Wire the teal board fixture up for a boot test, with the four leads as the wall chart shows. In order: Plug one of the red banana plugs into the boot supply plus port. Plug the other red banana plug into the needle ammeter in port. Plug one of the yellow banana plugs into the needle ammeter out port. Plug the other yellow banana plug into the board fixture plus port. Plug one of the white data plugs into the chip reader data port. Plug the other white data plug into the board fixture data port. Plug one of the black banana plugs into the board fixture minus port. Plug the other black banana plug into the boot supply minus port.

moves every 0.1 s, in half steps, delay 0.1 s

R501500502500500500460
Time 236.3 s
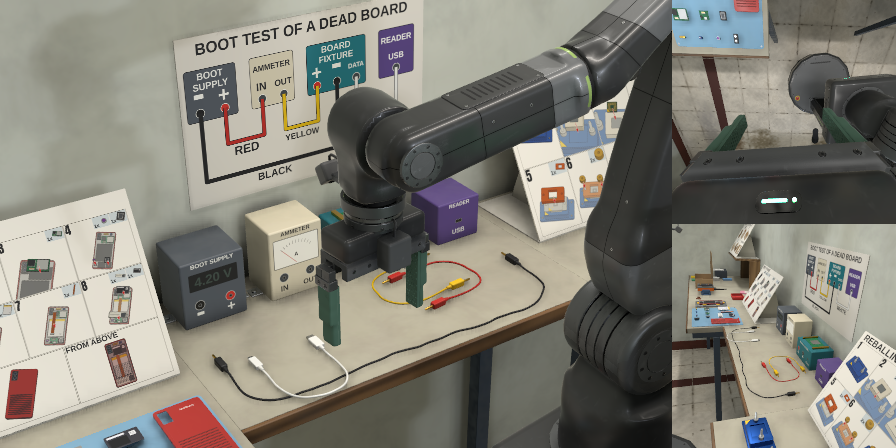C528 R507665493500600500579500561110e591577518

R505506515500496500460
R509514535501488502460
R517528567504478505460
R522540597505468506460
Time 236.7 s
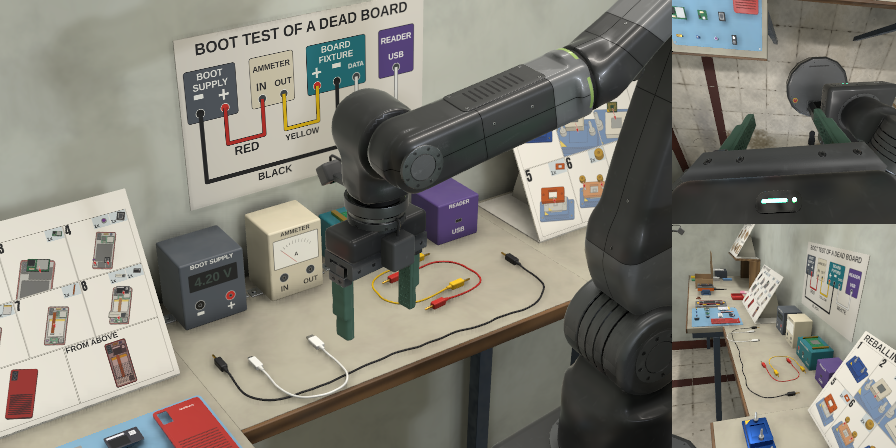C528 R508667498499600501575500566073e592577518

R526548614505464506462
R529552617506462508500
R529552617506460508500
R527550619506460508500
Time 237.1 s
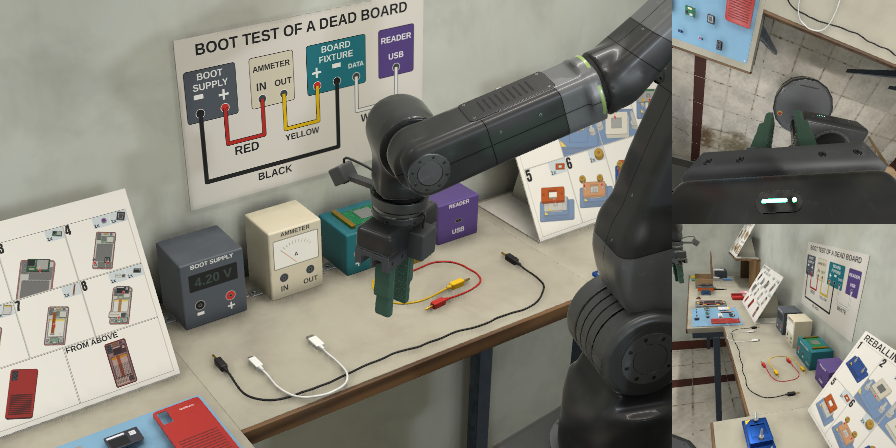C528 R514678522494600503554501584028e600578518

R526550617506462508500
R526552617506462508500
R527552619505460509500
R527552619505460509500
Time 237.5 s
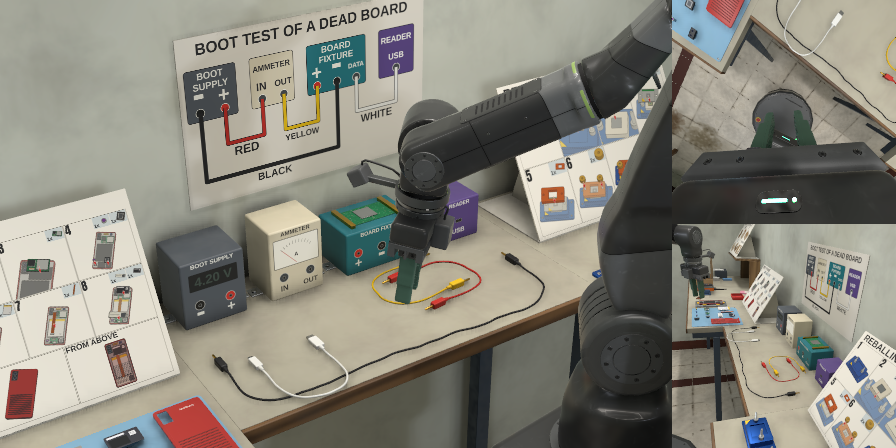C528 R520689547487599503527501596028e597578514

R527552619505462509500
R527552619502462509500
R527550619502460509500
R527552619502460509500
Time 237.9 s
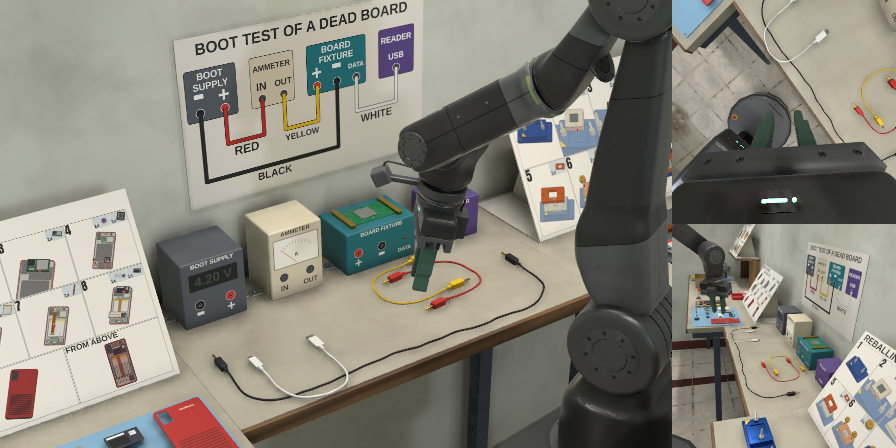C528 R526700573479598498498501600028e581577519

R529552617502462509500
R529552617501462507500
R529552617498462507500
R529552617498460507500
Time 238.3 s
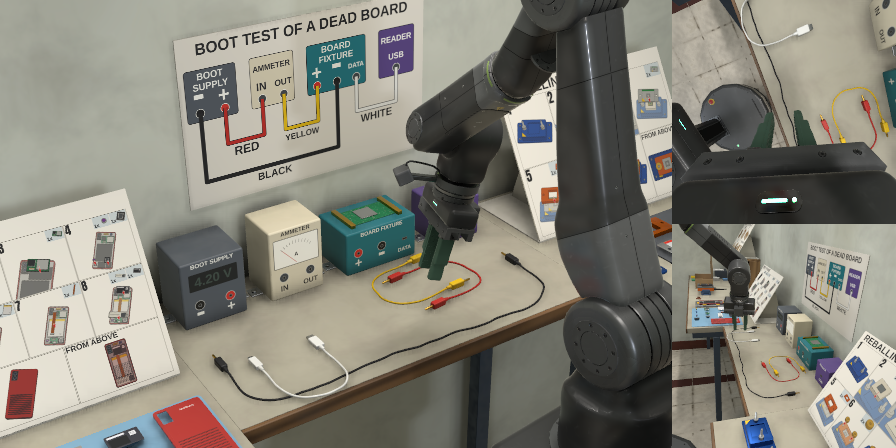C528 R532712598474596491469500595028e567582543

R527550611498462507500
R526546601498466507500
R521536580498474507500
R514522554498482504500
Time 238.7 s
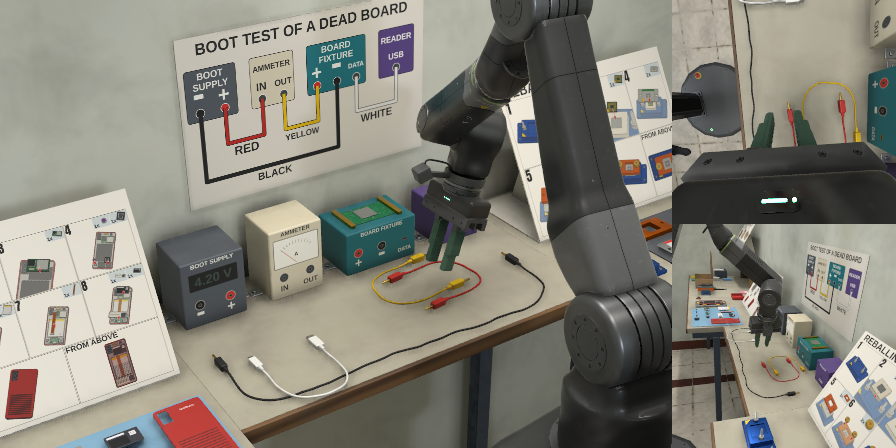C528 R538722621473594481444501583028e563594569

R506510526501490502500
hold
R502500499
hold
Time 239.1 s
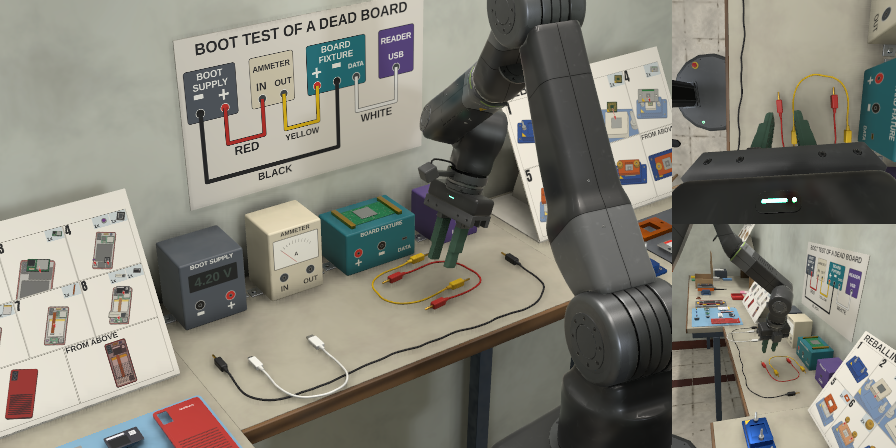C528 R539725627473594479439500579028e563599577

hold
hold
hold
R499496496
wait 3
R499518493
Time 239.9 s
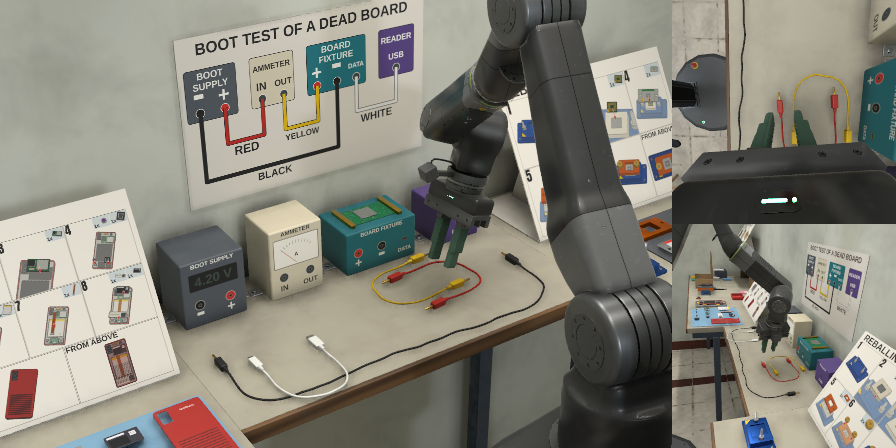C528 R539724626473594479439500579028e563599577

R500540487500498500500
R497564484
R497574484500498500500
R498562488
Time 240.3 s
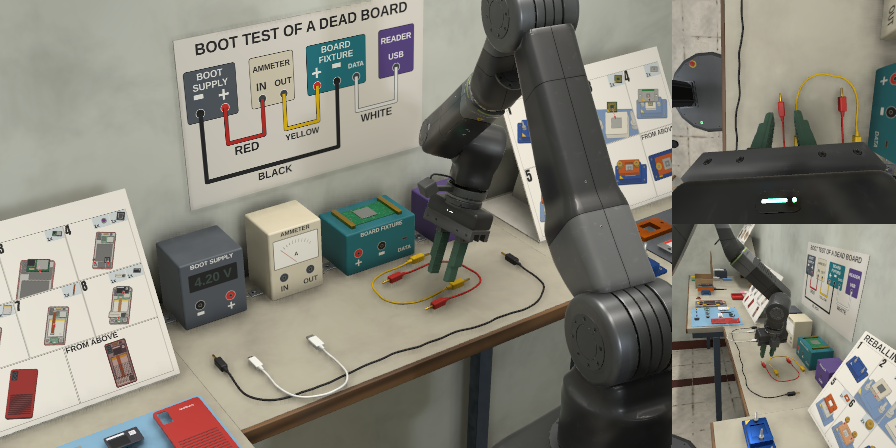C528 R539733625473594479438500579028e561603581

R500540494
R500518497
hold
hold
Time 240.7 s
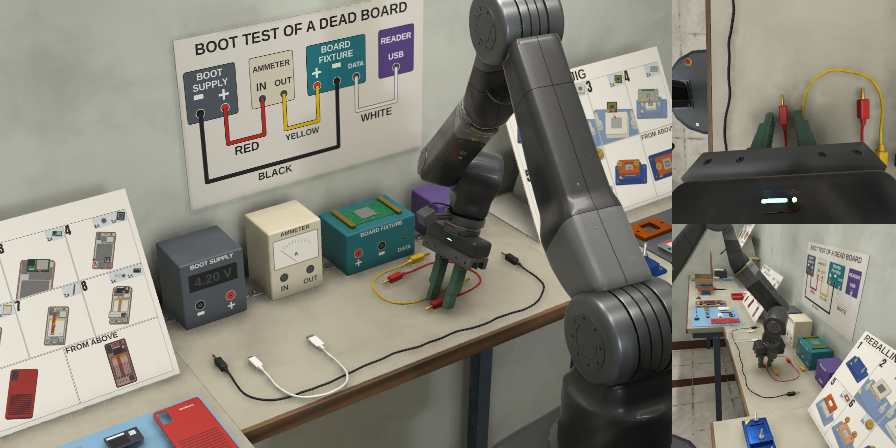C528 R539743623473594479438500578028e558608586

R502498499500500500472
hold
hold
hold
hold
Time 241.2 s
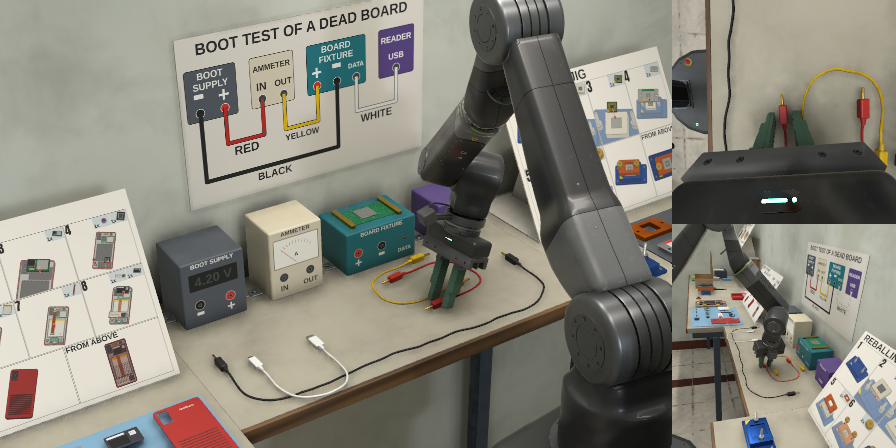C528 R539743623473594479438500578013e558608586

hold
hold
hold
R500476497
R500448497
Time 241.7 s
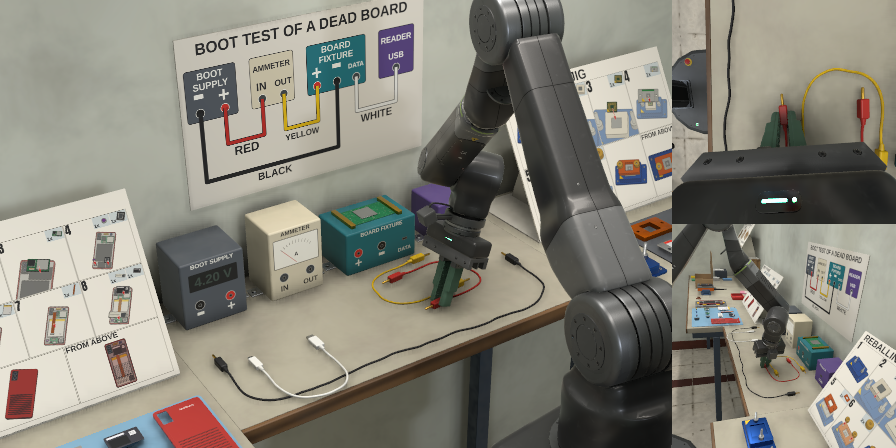C528 R539742623473594478438500578011e558608586

R500414497
R497390497500502500500
R482382494500510500500
R463390487500520500500
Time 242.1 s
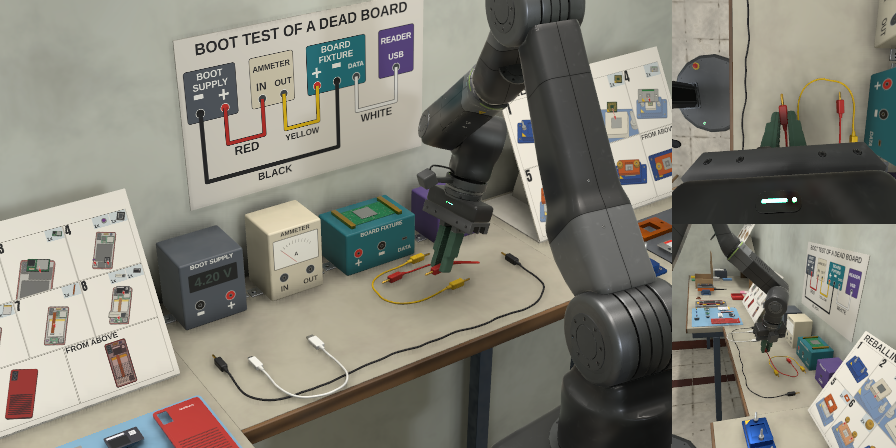C528 R538722623473594480439500580011e562599576

R432416476500538500500
R406446470500556500500
R389480466498564501500
R387506463498568501500
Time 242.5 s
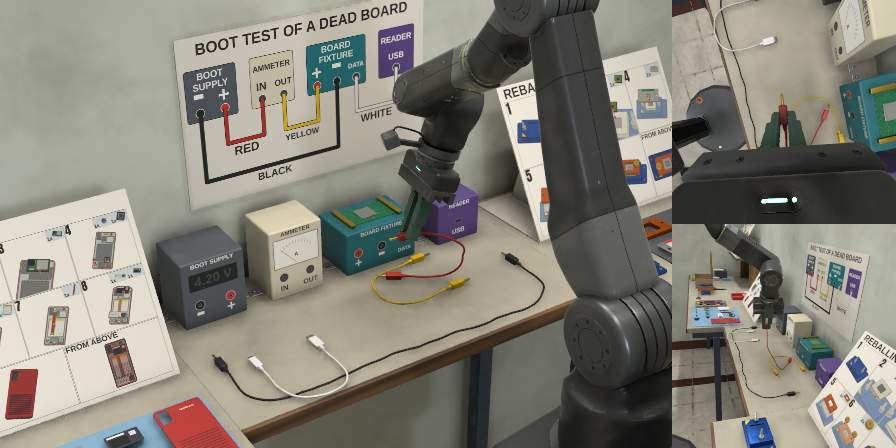C528 R522707618468594490468500595011e562589560

R387522463500570500500
R388530464501568502500
R393536467501566502500
R399538471501564502500
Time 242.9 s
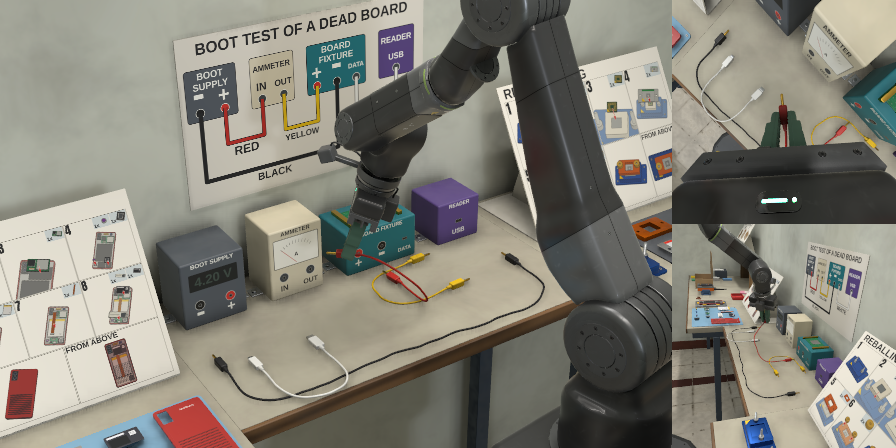C528 R497712611467594506519500598011e552589552

R406542473500562503500
R410544474500560503500
R411546476501558502500
R411548476501558502500
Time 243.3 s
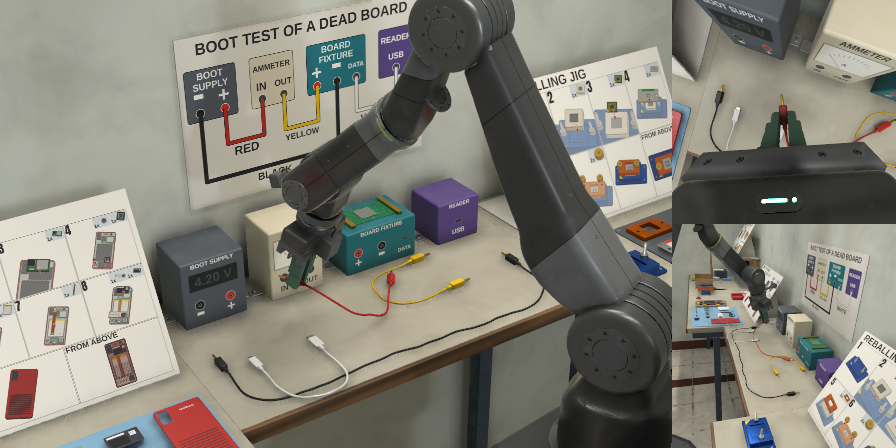C528 R476721605473594520561500579011e536595549

R416550485501554502500
R428544508501540502500
R447534527501524502500
R466522531500512500500
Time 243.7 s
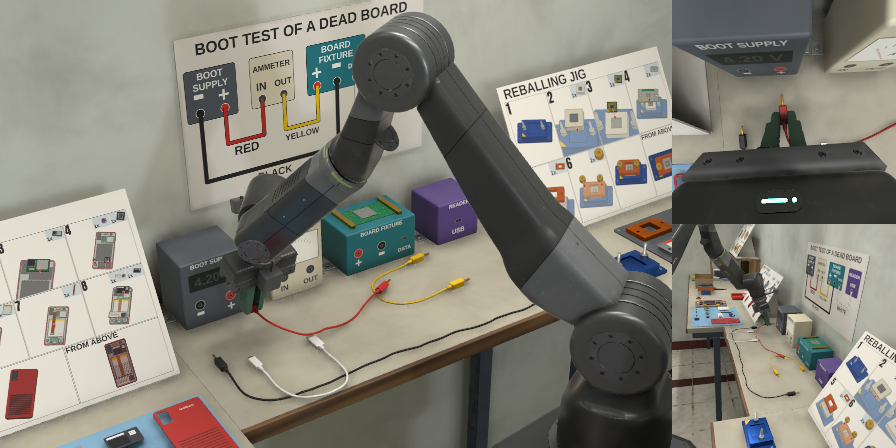C528 R459731605482594529584500554011e519607548

R484512524500504500500
R495504512
R501500504
hold
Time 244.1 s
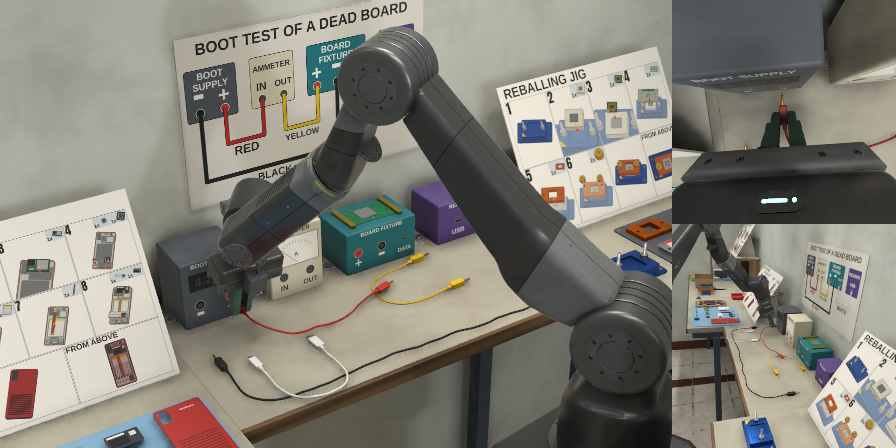C528 R455734609483594530586500551011e514612551

hold
hold
hold
R504498502
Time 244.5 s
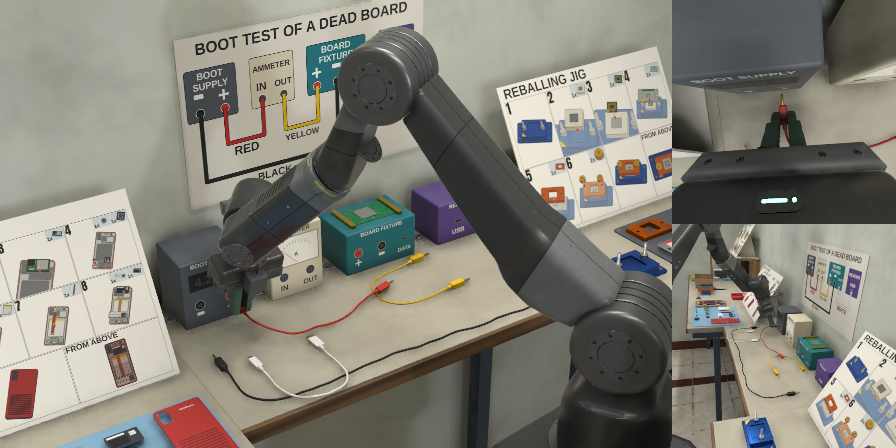C528 R455734609483594530586500551011e514612551

hold
hold
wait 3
R503496503
R504496507
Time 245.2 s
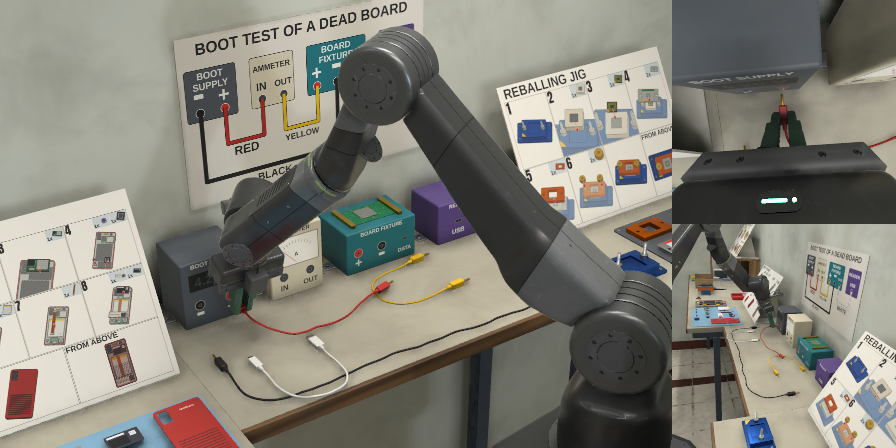C528 R455734609483594530586500551011e514612551

R502496509
R499498508
R498498510
R497500508
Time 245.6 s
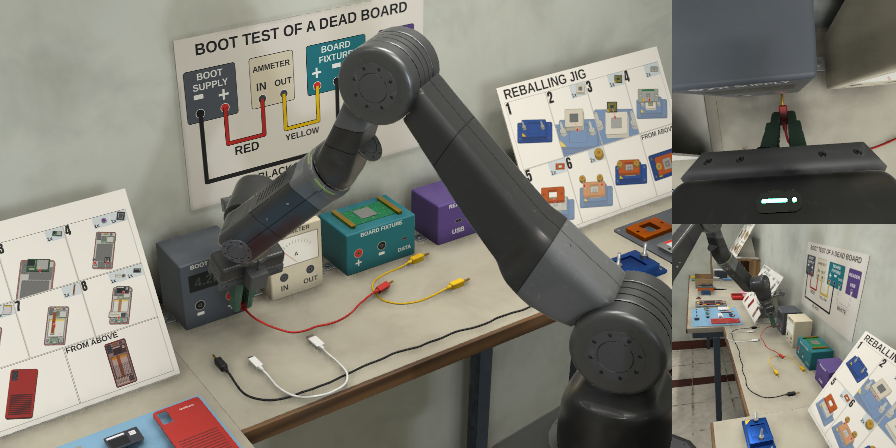C528 R455733611483594530586500551011e514613552

R497498508
R495498510
R496496511
R495496512
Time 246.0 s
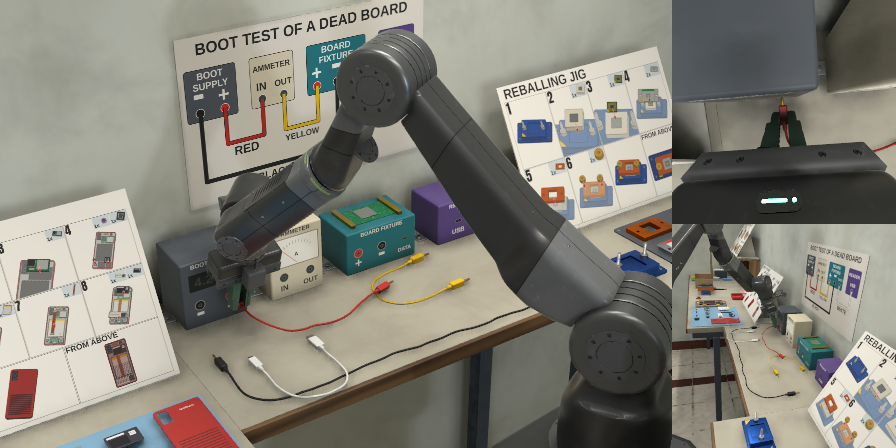C528 R454734613483594529586500551011e514614553

R495496512
R495496512
R493498514503500503500
R493498516
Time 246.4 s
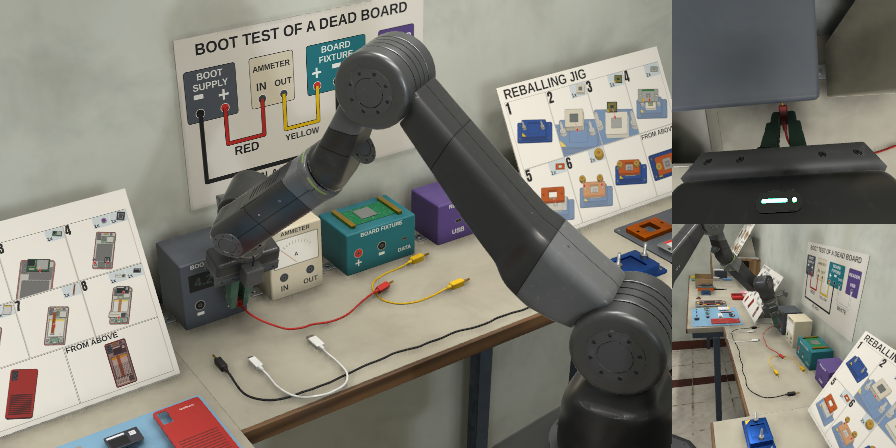C528 R453734614483594529586500551011e513615554

R493498516507500505500
R495498512511500507500
R496498511
R500496506501500502500
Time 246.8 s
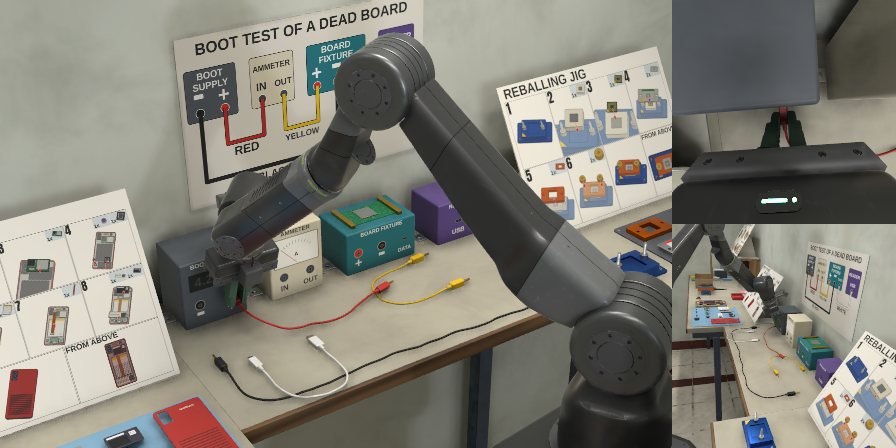C528 R453734615482593531586499551011e513615554

R501496502497500500500
hold
hold
R503496503
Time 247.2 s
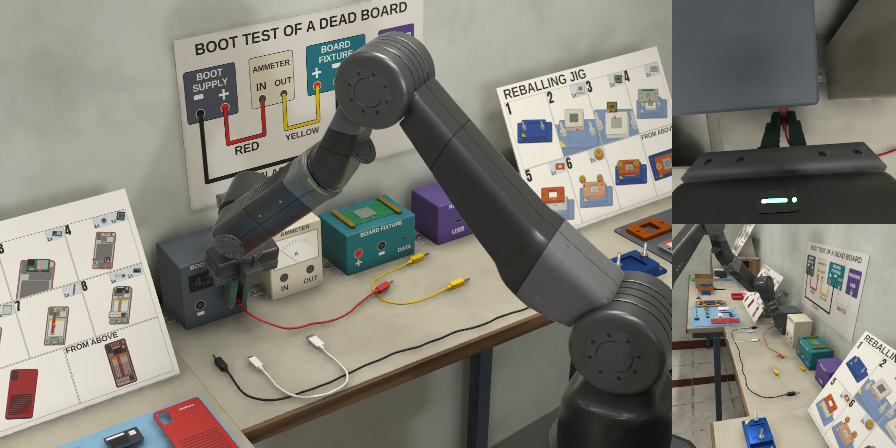C528 R453734615482594530586500552011e513615554

R503498500500500500500
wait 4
R503498500500500500517
hold
hold
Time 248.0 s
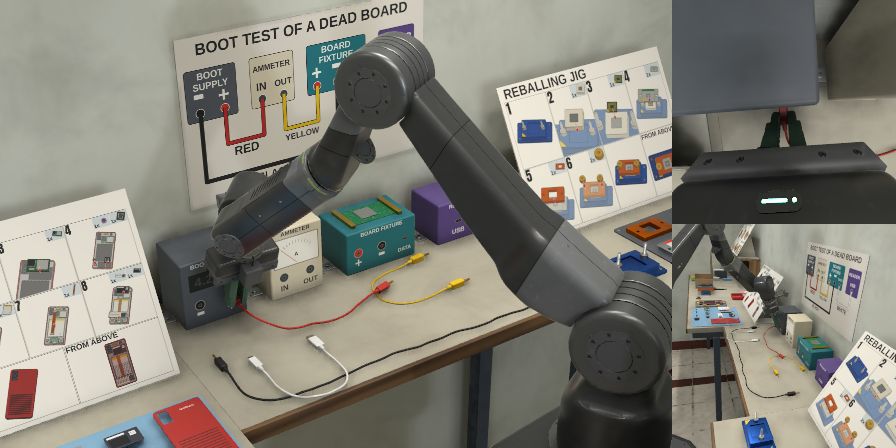C528 R453734615482594530586500552011e513615554

hold
hold
R502498499
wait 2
R508476494501502502500
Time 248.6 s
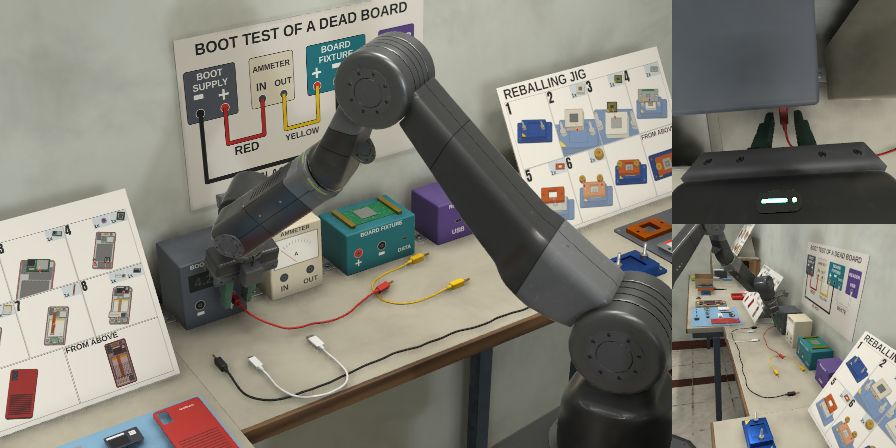C528 R453734615482594530586500552028e513615554

R519452492501506502500
R550438500500522500500
R580440514500542500500
R601456532500560500500
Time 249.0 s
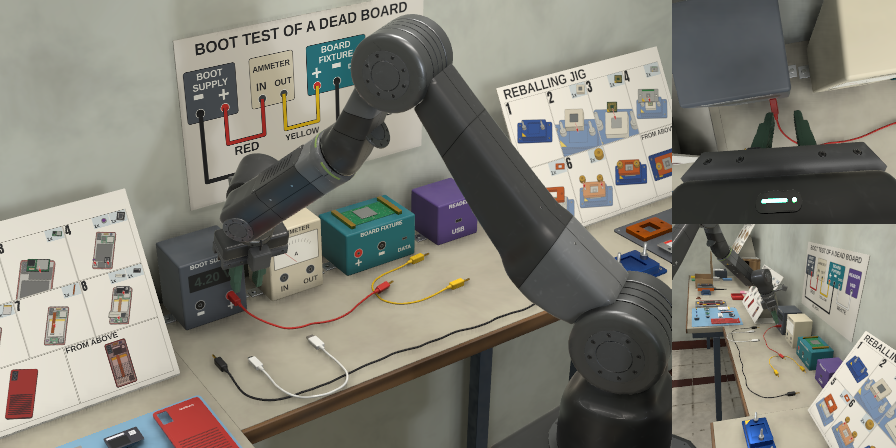C528 R460724614485594532591500541028e519609551

R614474545500570500500
R618490549499574498500
R620500548499574498500
R618514546500574500500
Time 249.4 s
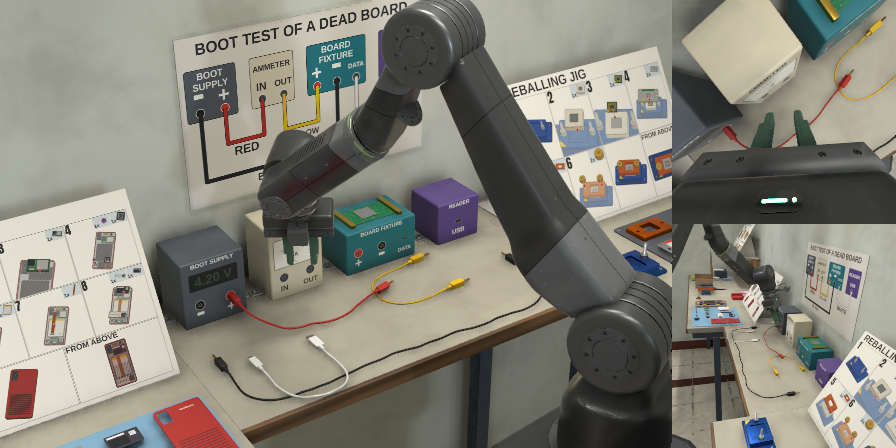C528 R484719624503594534600500490028e528602554

R614522545500572500500
R605528540500566500500
R589526534500556500500
R565520524500540500500
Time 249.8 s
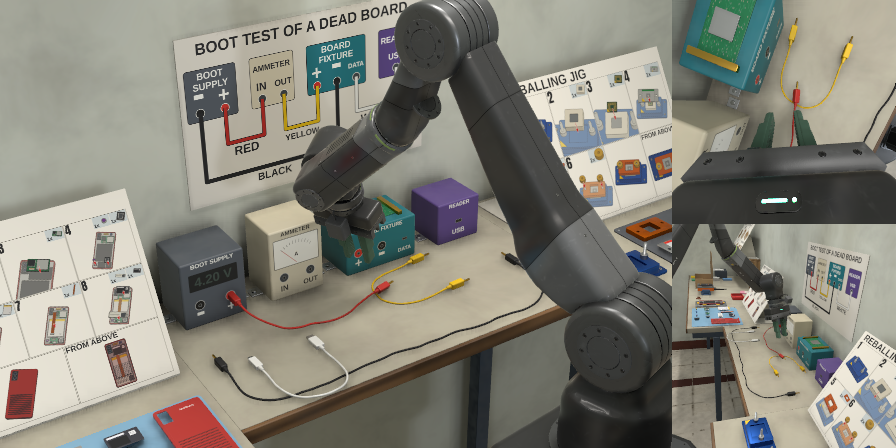C528 R508724633519594528581500442028e533603562

R539512514500524500500
R518504506500512500500
hold
hold
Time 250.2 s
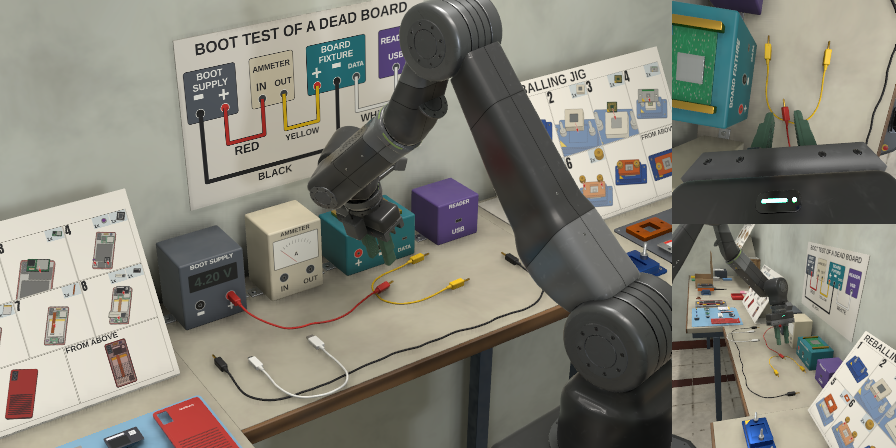C528 R515727636523594524571500429028e535605567

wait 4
R500498497
hold
hold
hold
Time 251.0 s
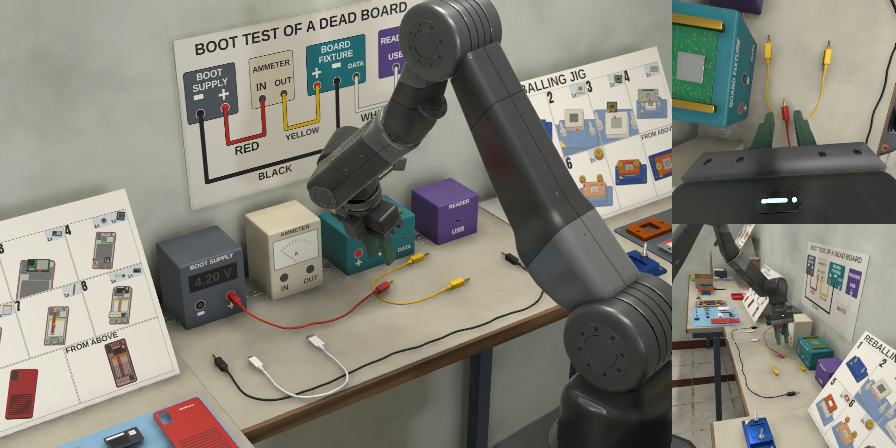C528 R515727636524594524571500430028e534605567

R499516496500498500500
R496534493500496500500
R496552493
R498558494500496500500
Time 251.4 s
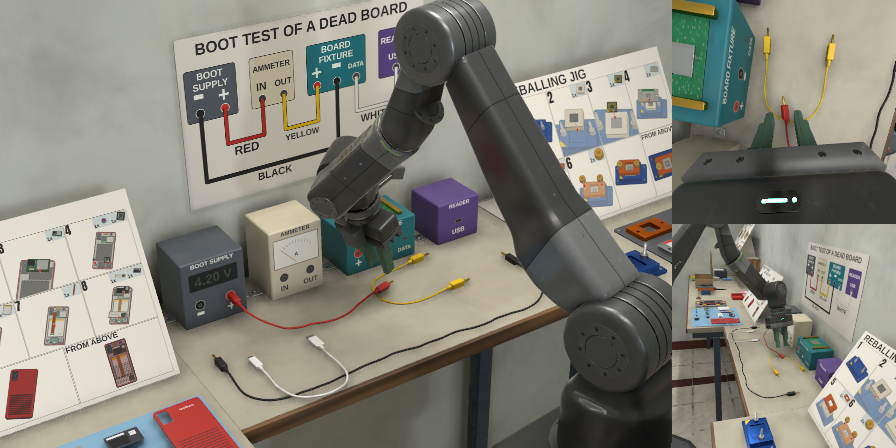C528 R514732635523594525572500431028e533607568

R499548496
R500530497
R502514499
hold
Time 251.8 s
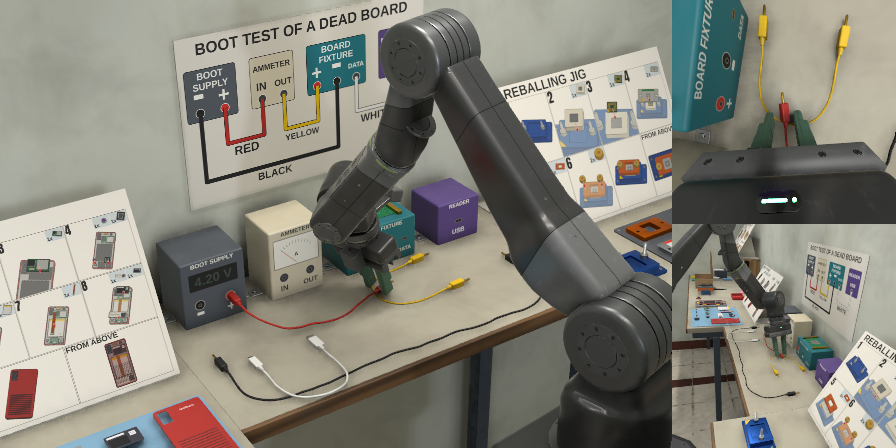C528 R514741634523594525573500432028e529613572

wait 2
R502498499
hold
R502498499500500500472
hold
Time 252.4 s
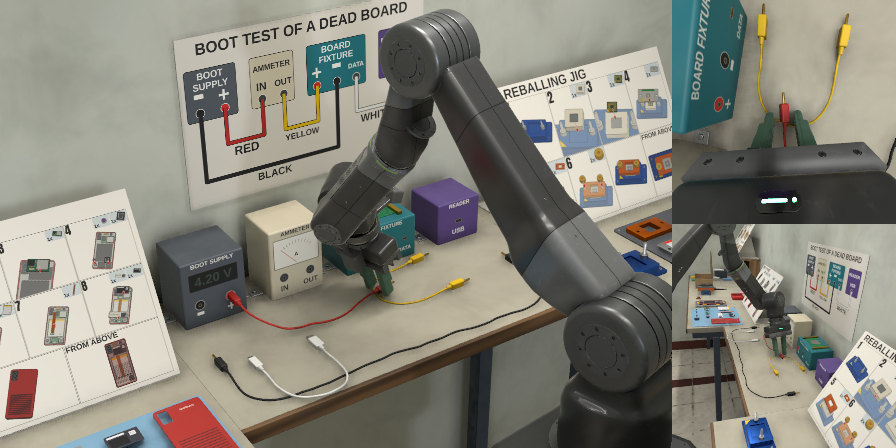C528 R514741634523594525573500432028e529613572

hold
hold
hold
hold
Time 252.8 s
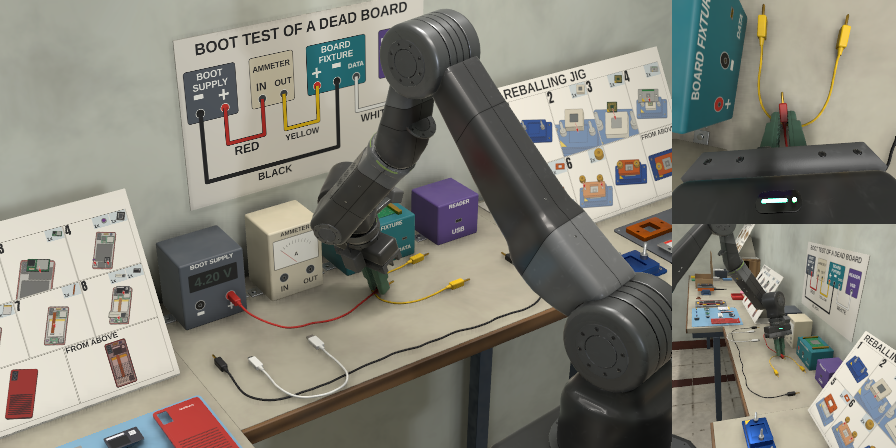C528 R514741634523594525573500432011e529613572

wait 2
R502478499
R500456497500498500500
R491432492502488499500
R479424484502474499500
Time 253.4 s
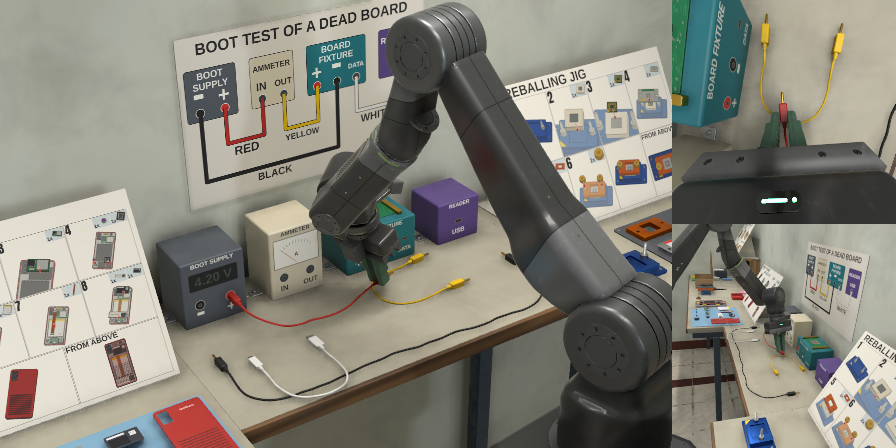C528 R514735634523594525574500433012e530610570

R462444474502454499500
R449476465502438499500
R442498463502430499500
R442506463503430500500
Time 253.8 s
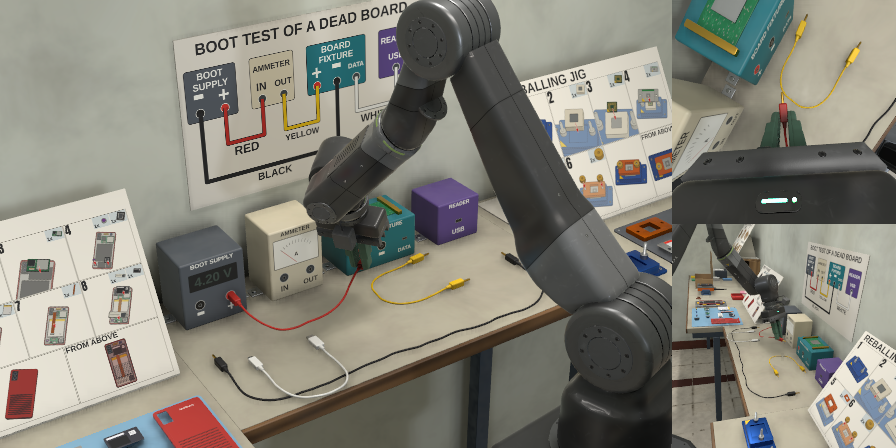C528 R504726628513593533594500466011e533602561

R444508461503430500500
R442510460501430502500
R441512461501430502500
R442512468501432502500
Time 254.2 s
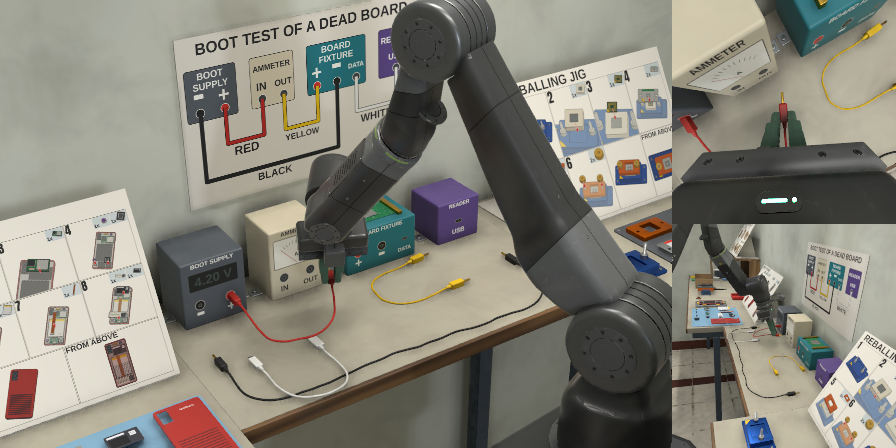C528 R491728620494593537598500518011e531601556

R445516491501448502500
R453518516501466502500
R467516526501482502500
R481510524
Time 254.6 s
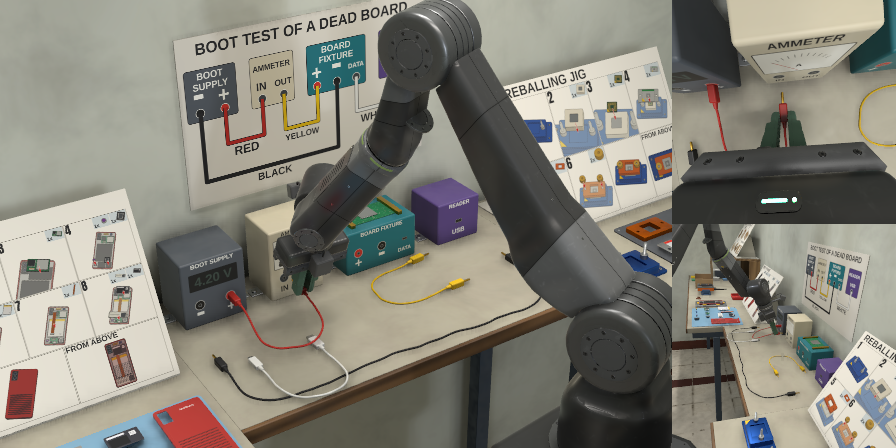C528 R479732620481592533586500551011e527604557

R493504514
hold
hold
hold
hold
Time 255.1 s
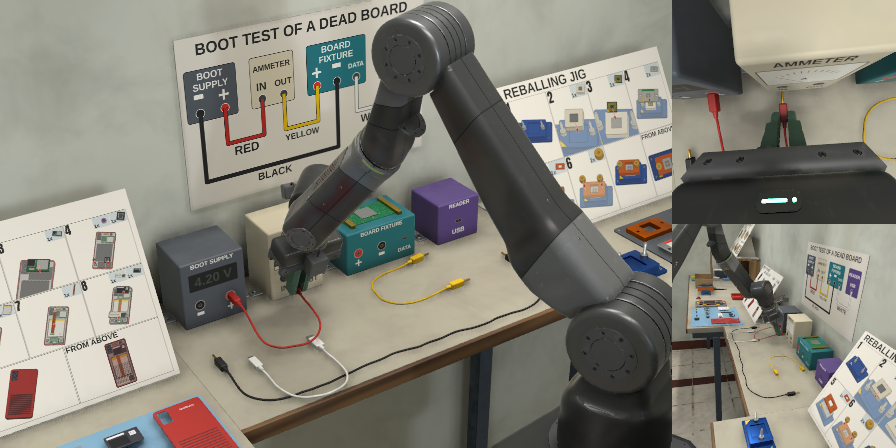C528 R478733622480592533586500552011e525607559

hold
hold
R503498500
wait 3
R501498502
R498496504
R498498507
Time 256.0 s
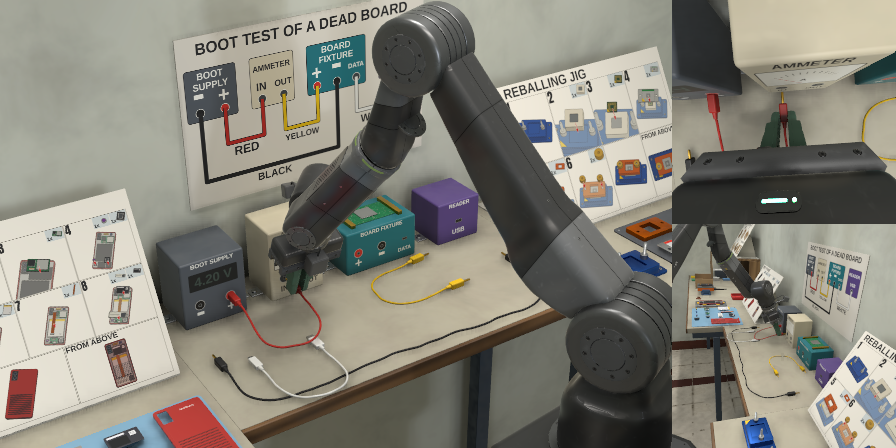C528 R478733623480592533586500552011e525607559

R497498508
R497498508
R495498507
R495498510
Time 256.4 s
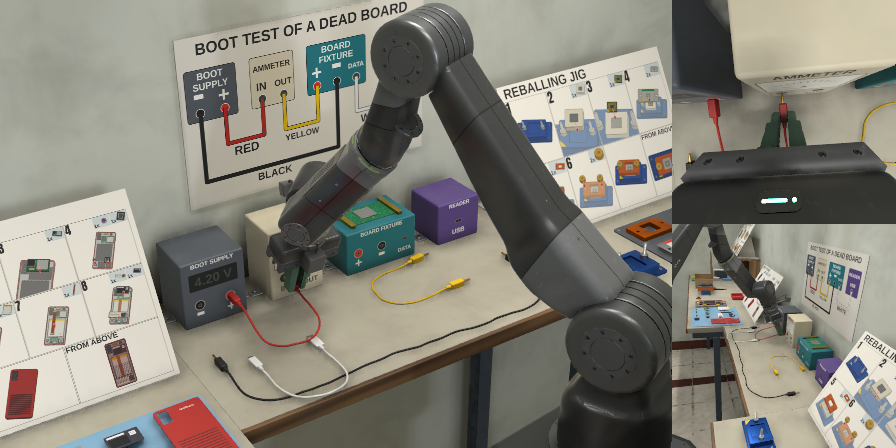C528 R477733624481592533586500552011e525608560

R496496511
R496496511
R495496512
R493496511
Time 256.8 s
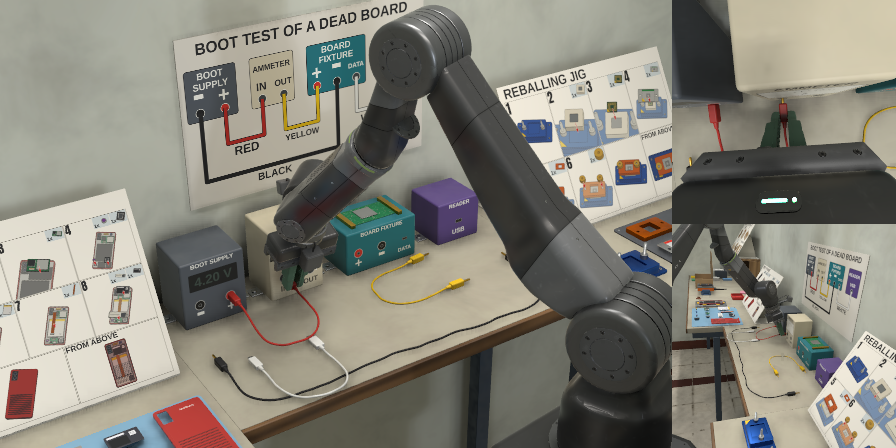C528 R476733626481593532586500552011e525608561

R493496514
R492496515
R491498518
R491498521507500505500
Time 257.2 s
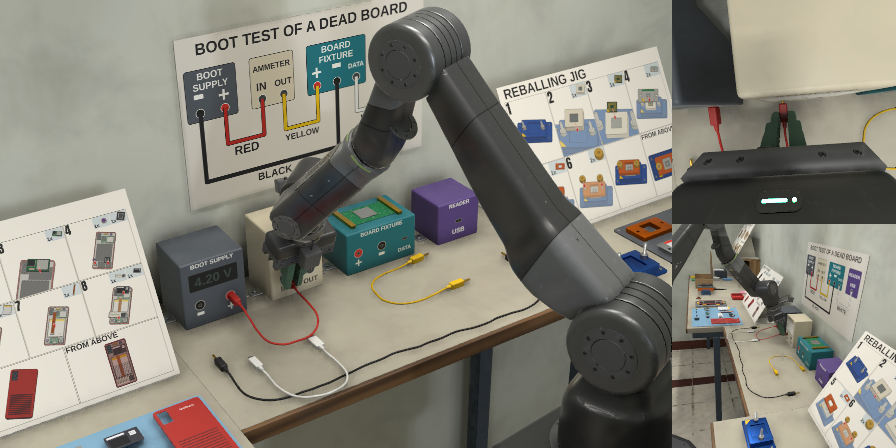C528 R475733627481593532586500551011e524609561

R495498515512500508500
R495498512
R497498508503500503500
R500496503497500500500
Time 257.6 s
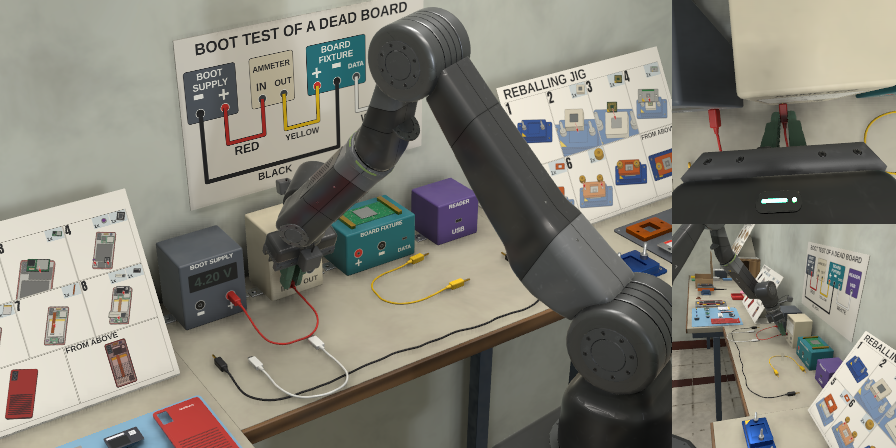C528 R475733628479591535586500552011e524609561

R500496503
hold
hold
R502498499500500500500
hold
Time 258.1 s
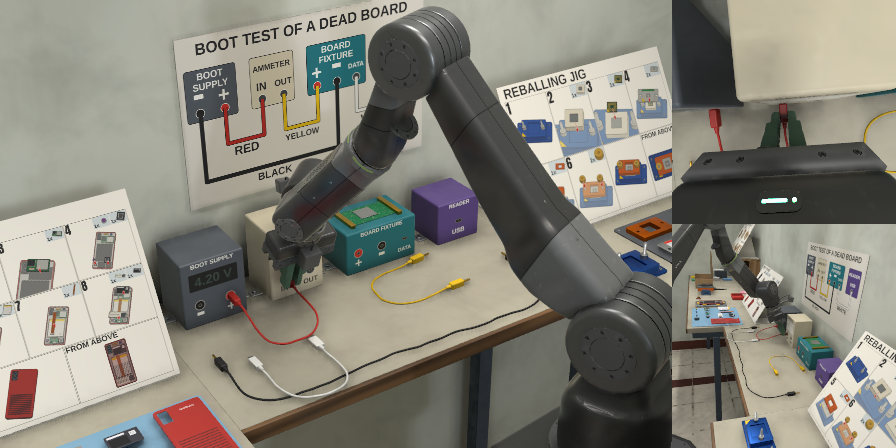C528 R475733627480592533586500552011e524609561

hold
hold
R502498499500500500517
hold
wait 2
